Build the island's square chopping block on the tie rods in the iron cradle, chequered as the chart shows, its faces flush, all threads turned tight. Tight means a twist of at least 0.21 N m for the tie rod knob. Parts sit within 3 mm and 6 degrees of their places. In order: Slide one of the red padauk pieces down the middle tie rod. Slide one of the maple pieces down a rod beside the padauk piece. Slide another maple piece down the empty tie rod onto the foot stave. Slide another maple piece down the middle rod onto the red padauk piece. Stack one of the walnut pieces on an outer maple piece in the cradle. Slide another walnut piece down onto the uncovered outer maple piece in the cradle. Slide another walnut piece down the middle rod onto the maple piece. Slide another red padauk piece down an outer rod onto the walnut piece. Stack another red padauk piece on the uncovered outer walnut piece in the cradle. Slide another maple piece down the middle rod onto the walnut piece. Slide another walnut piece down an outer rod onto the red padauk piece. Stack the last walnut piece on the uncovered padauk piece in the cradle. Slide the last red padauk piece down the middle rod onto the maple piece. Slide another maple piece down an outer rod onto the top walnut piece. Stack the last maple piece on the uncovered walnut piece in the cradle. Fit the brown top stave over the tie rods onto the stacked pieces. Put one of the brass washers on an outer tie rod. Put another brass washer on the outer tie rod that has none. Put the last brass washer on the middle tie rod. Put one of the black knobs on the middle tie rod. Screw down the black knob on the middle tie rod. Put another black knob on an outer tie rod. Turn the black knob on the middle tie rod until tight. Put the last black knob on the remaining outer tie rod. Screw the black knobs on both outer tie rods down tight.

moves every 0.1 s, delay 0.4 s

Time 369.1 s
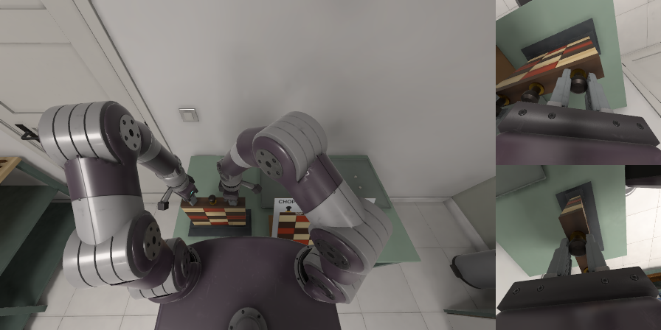C554 R485664325498600501478500402027e515551294 L442664325502600500420502560027e446544294 E500554

R502499496500554501500 L504500500501555499500
R501499497500555501500 L504499500501555499500
R501499497499555501500 L503500500501555499500
R500499497500555501500 L503500500501554499500
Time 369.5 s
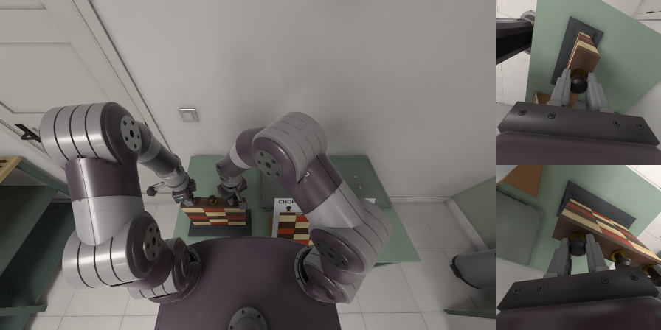C554 R486664325500600502413501451027e515551294 L442664325502600498490502599028e447545294 E500554

R500499497500551500500 L503500500501551499500
R500499498500531500500 L503500500501532499500
R500499498500508500511 L503500500500508499511
R499499498500480500500 L503500500500480499500
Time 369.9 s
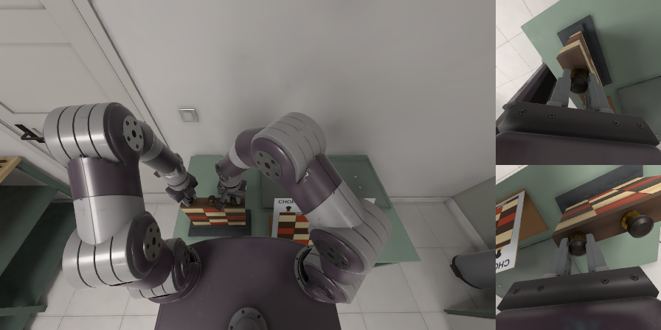C554 R486664325501600501405500530027e514551294 L442664325500600497566502575027e447545295 E500554

R500500498500457500500 L502499499501457500500
R501500498500448500500 L501499499501448500500
R501499499500447500500 L501499499500447500500
R501499499499447500500 L502499499500446500500
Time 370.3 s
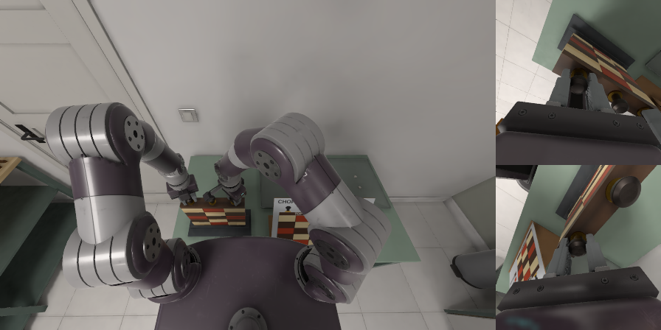C554 R485664325501600501428500569039e513551294 L442664326499600497593502537039e447545295 E500554

R501499499499446500500 L502499499500446500500
R501499499500446500500 L501499499500447500500
R501499499500446500500 L501499499500447501500
R501499499500447500500 L501499499500447501500
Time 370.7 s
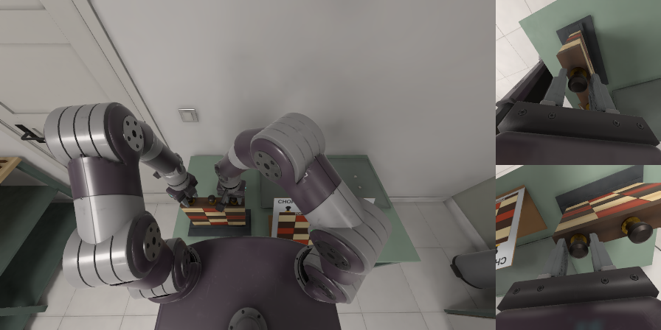C554 R485664325500600502400500504038e514551294 L442664326501600498545501589038e446545295 E500554

R501499500500447500500 L501499499500446500500
R501500499500446500500 L501499499500446500500
R501500499500446500500 L501499499500447500500
R501499499500446500500 L501500499500447500500
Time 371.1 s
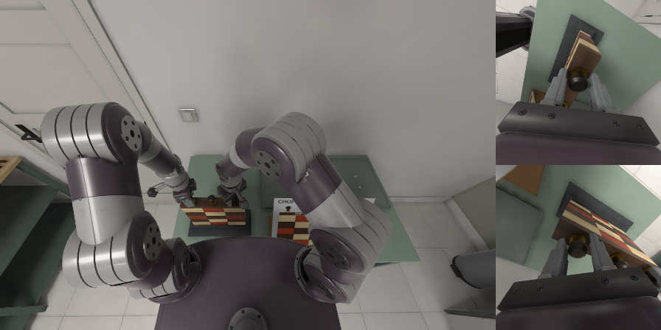C554 R485664325499600501422500437038e514551294 L442664326503600499475501597038e446545294 E500554

R501499499500447500500 L500500499500447500500
R501499499500447501500 L500499499500446500500
R501499499500450501500 L501499499500450500500
R501499499501469500500 L501499499500470500500
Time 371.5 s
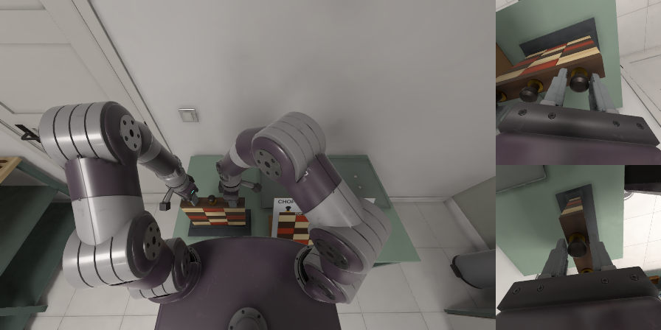C554 R485664325499600500504500400038e514551294 L442664326502600502407501538038e446544294 E500554

L501499499500489500500
R501500499500499500500
hold
hold
